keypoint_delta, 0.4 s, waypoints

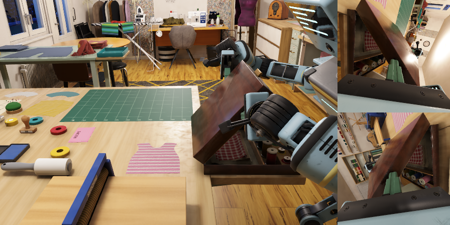R 211 321 1021, -13 41 -90, 5 91 41, 0. L 198 320 697, -1 40 92, -1 -92 40, 0. Base. Camera 523, -1 40 92, 100 3 0

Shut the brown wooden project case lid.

R520519495500502501500502501 L520519501500494503500502500 B500500500
